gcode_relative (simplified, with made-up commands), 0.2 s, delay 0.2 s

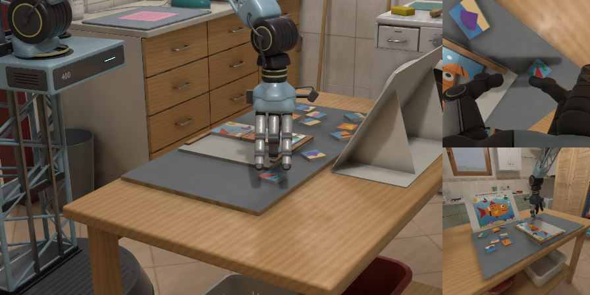R 783 -62 59, 1 -3 -100, 37 -93 4, 47, tips 0 -36 158, 30 124 157, 0 34 160, -30 122 159. Camera 1407 -1544 667, -43 83 -35, 89 45 -3

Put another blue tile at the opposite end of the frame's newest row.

G91 G1 X5.7 Y-15.7 Z-11.5 A-0.3 B0.0 C-9.6 S47.3
